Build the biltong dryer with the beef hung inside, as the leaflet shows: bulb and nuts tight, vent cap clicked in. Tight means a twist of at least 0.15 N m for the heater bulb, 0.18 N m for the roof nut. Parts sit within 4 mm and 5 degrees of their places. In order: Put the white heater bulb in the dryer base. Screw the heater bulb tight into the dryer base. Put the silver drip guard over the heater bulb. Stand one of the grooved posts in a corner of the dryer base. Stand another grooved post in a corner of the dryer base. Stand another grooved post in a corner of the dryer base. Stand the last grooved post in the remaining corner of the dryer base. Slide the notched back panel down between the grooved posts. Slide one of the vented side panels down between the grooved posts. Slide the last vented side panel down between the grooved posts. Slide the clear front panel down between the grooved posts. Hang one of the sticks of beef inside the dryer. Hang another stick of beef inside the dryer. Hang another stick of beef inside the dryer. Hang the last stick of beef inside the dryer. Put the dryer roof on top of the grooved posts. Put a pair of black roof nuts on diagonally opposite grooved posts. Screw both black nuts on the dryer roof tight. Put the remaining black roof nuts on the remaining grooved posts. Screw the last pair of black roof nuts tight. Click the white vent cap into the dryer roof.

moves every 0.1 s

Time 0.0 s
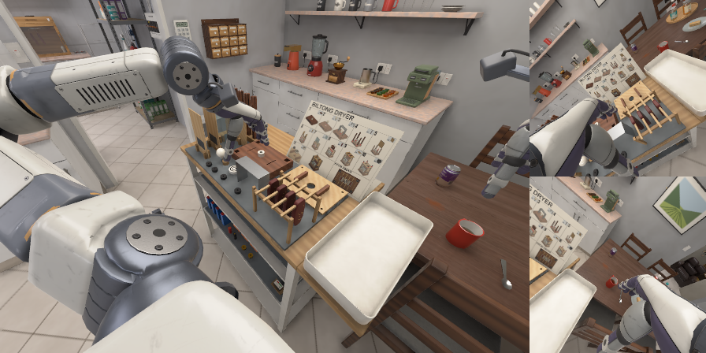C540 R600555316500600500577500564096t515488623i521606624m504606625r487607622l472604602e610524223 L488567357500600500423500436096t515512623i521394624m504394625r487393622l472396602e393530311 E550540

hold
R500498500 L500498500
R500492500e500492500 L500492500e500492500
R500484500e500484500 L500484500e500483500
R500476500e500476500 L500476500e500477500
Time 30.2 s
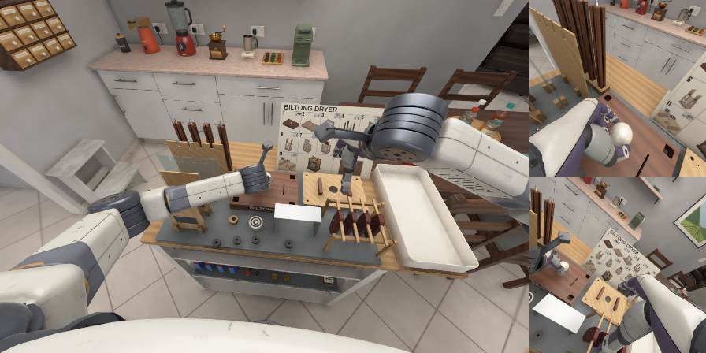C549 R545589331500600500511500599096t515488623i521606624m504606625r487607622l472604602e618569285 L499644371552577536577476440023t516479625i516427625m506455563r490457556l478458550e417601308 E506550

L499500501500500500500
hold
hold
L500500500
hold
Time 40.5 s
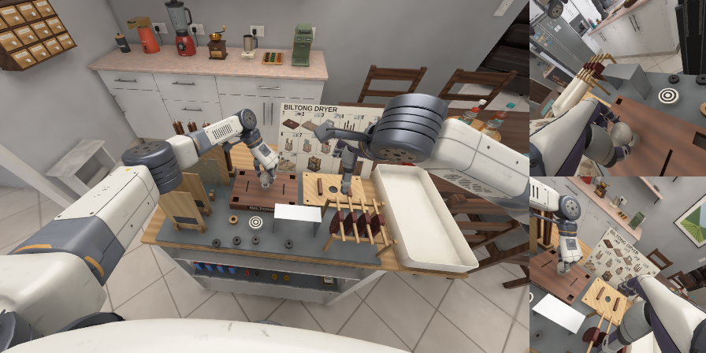C549 R545589331500600500511500599096t515488623i521606624m504606625r487607622l472604602e618569285 L499644372500600499419500559024t516480625i515426626m506455563r490457556l478458551e439578324 E506550

L500499500500498500500t500495499i501505499
L500499500500494500500t500501500i500499500
L500499500500484500500t500503500i499497500
L500500500500473500500t500504500i499496500
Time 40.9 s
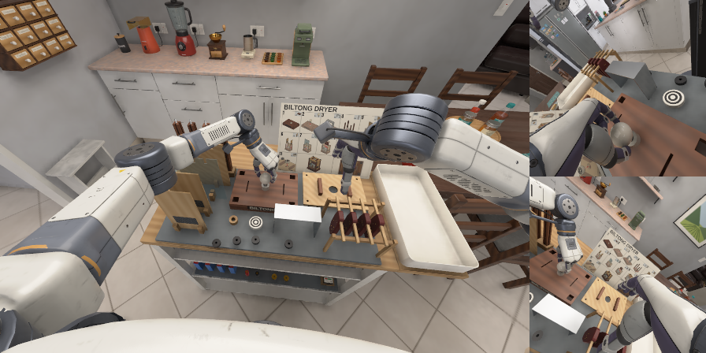C549 R545589331500600500511500599096t515488623i521606624m504606625r487607622l472604602e618569285 L500643372499600500412500548028t515483625i515423626m506455563r490457556l478458551e436579323 E506550

L499500500500460500500i500496500e450502491
L499501499500452500500t500502500i500498500
L499500499500450500500m500501505r500501502l500500502
L500500499501454500500m500501506r500502506l501502505e465487493
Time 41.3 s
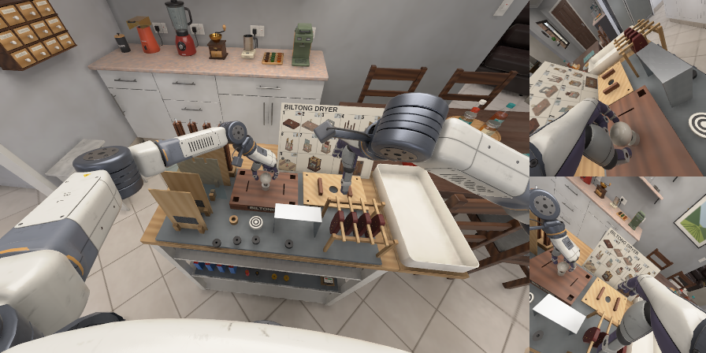C549 R545589331500600500511500599096t515488623i521606624m504606625r487607622l472604602e618569285 L500644372499600499401499489032t515485625i515421626m506455565r490458557l478458552e418578320 E506550

L501500500501459500500m500500506r500501505l500501503
L501500499500462499500m500500506r500501503l501502505
L501500499500463499500m500501505r500502503l500501504e490495497
L500500499500464500500m500501504r500502504l501501503
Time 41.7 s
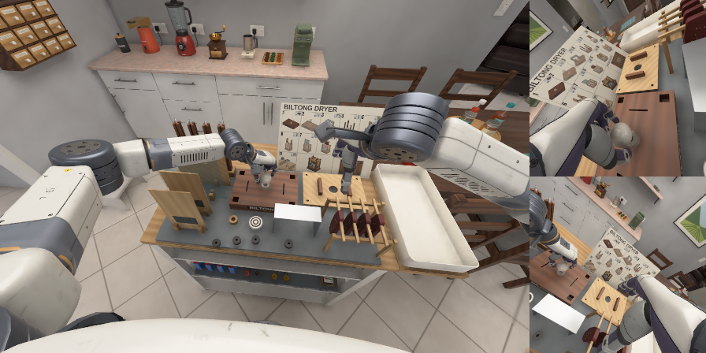C549 R545589331500600500511500599096t515488623i521606624m504606625r487607622l472604602e618569285 L499643371499600500418499443031t515485625i515421626m506456573r490460563l478461558e411573319 E506550

L500501500500463500500r500501503l500500502
L500500501500458500500m500500501
L501500501500451500500r500499501
L501500501501445500500r500499501e526519503
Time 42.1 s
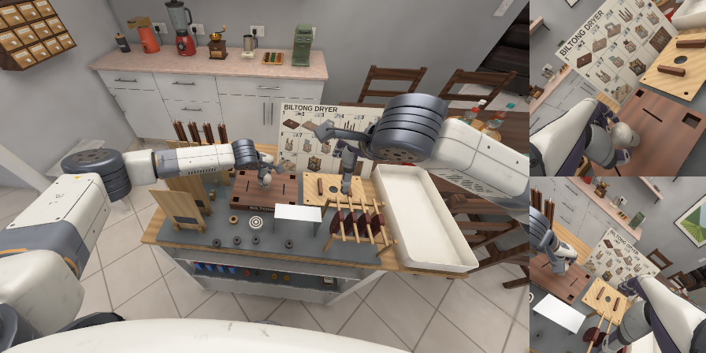C549 R545589331500600500511500599096t515488623i521606624m504606625r487607622l472604602e618569285 L500644372500600499463499407031t515485625i515421626m506456574r490460565l478461559e413578318 E506550

L501500500501441501500r500499501
L500500500500438501500
L500500500500438501500e554515506
L500501500500437501500
